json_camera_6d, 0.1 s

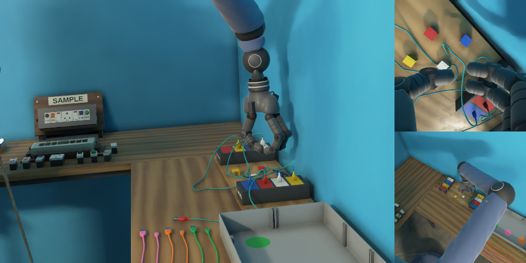R 196 59 1528, 12 98 18, 72 4 -70, 16, tips 0 -20 159, 15 18 160, -15 19 160. Base. Camera 537, -6 -97 -24
{"arm": {"position": [0.196, 0.059, 1.528], "rotation": [0.686, -0.217, 0.694, 0.717, 0.039, -0.696], "gripper": 0.016, "thumb": [0.000, -0.020, 0.159], "index": [0.015, 0.018, 0.160], "middle": [-0.015, 0.019, 0.160]}, "base": [0.000, 0.000, 0.000]}

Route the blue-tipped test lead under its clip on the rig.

{"arm": {"position": [0.196, 0.059, 1.527], "rotation": [0.714, -0.216, 0.666, 0.690, 0.050, -0.722], "gripper": 0.017, "thumb": [0.000, -0.020, 0.159], "index": [0.015, 0.019, 0.159], "middle": [-0.015, 0.019, 0.160]}, "base": [0.000, 0.000, 0.000]}
